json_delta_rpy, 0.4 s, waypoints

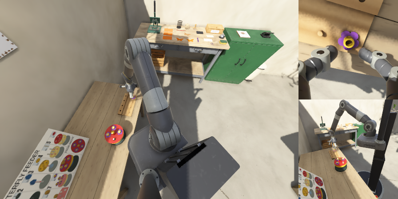R 615 -46 79, 1 -1 -100, 88 -48 2, 33, tips 0 -30 176, 30 124 157, 0 27 178, -30 125 157. Base. Camera -1 120 943, 46 -28 -85, -52 -85 0

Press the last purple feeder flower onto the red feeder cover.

{"arm": {"position": {"x": 1.7, "y": -0.5, "z": -16.9}, "rotation": {"roll": -0.2, "pitch": -0.2, "yaw": 0.0}, "grip": 0.21, "thumb": {"thumb_x": 0.0, "thumb_y": 1.9, "thumb_z": 0.0}, "index": {"index_x": 0.0, "index_y": -0.1, "index_z": 0.1}, "middle": {"middle_x": 0.0, "middle_y": -1.4, "middle_z": 0.0}, "ring": {"ring_x": 0.0, "ring_y": -0.1, "ring_z": 0.1}}, "base": {"forward": 0.2, "left": 0.0, "turn_left": 0.0}}
